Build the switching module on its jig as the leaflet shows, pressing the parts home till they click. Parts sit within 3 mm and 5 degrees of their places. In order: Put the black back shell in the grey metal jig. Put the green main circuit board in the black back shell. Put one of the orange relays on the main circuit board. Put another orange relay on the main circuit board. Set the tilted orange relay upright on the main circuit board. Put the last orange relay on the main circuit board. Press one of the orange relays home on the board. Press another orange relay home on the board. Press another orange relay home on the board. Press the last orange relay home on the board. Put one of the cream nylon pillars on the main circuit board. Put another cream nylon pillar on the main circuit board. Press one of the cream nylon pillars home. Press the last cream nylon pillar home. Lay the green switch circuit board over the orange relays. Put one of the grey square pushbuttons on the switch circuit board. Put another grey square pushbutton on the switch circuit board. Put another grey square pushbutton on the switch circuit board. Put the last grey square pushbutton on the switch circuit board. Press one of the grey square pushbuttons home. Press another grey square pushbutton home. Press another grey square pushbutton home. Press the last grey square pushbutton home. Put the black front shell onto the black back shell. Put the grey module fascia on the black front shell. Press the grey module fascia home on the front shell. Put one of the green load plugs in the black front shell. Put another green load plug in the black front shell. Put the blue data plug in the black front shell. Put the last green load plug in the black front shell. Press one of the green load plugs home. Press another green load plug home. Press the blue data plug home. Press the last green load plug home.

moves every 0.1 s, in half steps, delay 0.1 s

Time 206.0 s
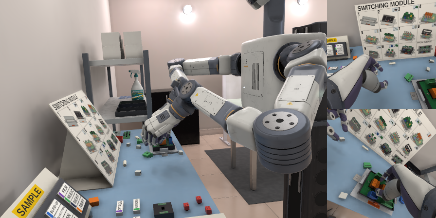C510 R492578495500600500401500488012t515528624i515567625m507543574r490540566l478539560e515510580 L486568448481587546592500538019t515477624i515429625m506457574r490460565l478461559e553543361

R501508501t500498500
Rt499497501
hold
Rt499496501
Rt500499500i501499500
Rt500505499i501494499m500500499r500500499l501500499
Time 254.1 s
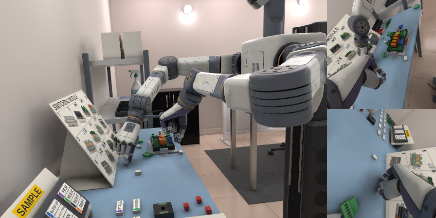C510 R460589460479598504478499403009t515530624i515564625m506544574r490540566l479539560e504508551 L505568451500600500579500438000t513462623i519452625m506456569r490458560l479460555e549520356

R502500515 Lt501496499
R502500515
R501500517
R501500514
R501500514
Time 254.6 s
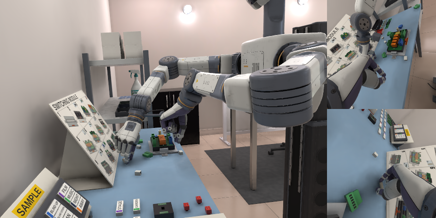C510 R461589464479598504478499403009t515530624i515564625m506544574r490540566l479539560e504508554 L505568451500600500579500438000t513462623i518452625m506456569r490458560l479460555e549520356

R501500514
R502500515
R501500514
R499500513
hold
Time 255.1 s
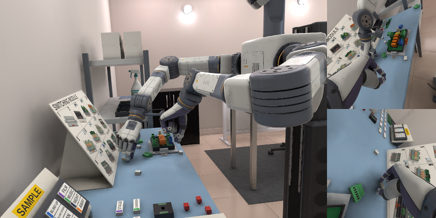C510 R461589468479598504478499403009t515530624i515564625m506544574r490540566l479539560e505508558 L505568451500600500579500438000t513462623i519452625m506456569r490458560l479460555e549520356

R501498501
R501496499
R500492497e498486493
R500486497e500482497
R500476497e500486500
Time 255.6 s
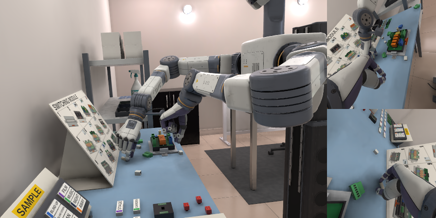C510 R461587468479598504478499403009t515530624i515564625m506544574r490540566l479539560e505506558 L505568451500600500579500438000t513462623i518452625m506456569r490458560l479460555e549521356

R500470500
R500472500 Lt501497499
R500482500
hold
hold
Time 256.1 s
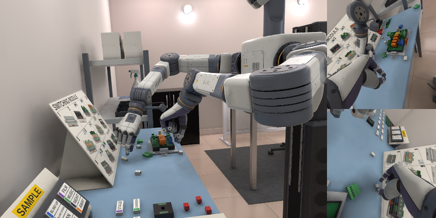C510 R461582468479598504478499403009t515530624i515564625m506544574r490540566l479539560e506503559 L505568451500600500579500438000t513462623i518452625m506456569r490458560l479460555e549520356

hold
R504472514500506500500 Lt501498499i501496501r500500501l500500501
R506446529499512499500 L499496501499498501500t501504500i500489502m500500502r500500502l500500502
R510434555497520497500 L482478511493490502500t500511500i499482502m500500505r499500503l501502503
R515442573497528494500e536456565 L460462523487482502500t500513500i498479501m500500505r500500502l500501504
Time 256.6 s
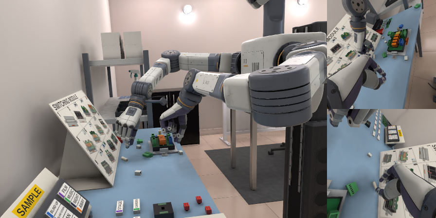C510 R462573473481598505470499405009t515530624i515564625m506544574r490540566l479539560e509498566 L504566451499600498580500441000t514466623i519444627m506457571r490458562l479460556e547519357

R517450591495536493500e545460573 L431470540480470504500t500509500i498487499r500500502l500501503
R517456597494540492500e554472581 L412490550476458505500i498495499r500500502
R518464602494540492500e559486583 L399508554472452507500t501500501
R519470604494540492500e565492583 L396522555471450509500t501499501i499501500r500501501
R522478604494542492500e568500577 L399534554471452509500t501498501r500501501
